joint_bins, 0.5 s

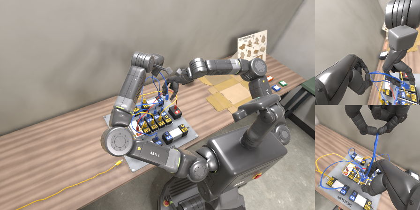R joints 123 5 -89 87 101 -69 78, 407 164 1152, -28 27 -92, 94 29 -20, 32, tips 15 24 125, 24 70 126, 6 70 125, -10 40 66, -21 39 60. L joints -36 122 74 96 124 -60 -5, 472 210 1268, 21 -21 -96, -68 68 -29, 0, tips 17 -38 107, 19 -52 108, 7 -45 63, -10 -43 56, -22 -42 51. Torso joints 274. Base. Camera -169 534 1863, 57 -31 -76, -37 -92 10

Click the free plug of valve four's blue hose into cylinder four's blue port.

128 126 129 128 126 130 132 83 128 128 128 128 128 128 128 128 128 128 128 128 128 128 128 128 128 128 128 128 128 128 1 128 128 128 128 128 128 128 128 128 128 128 128 128 128 128 128 128 128 128
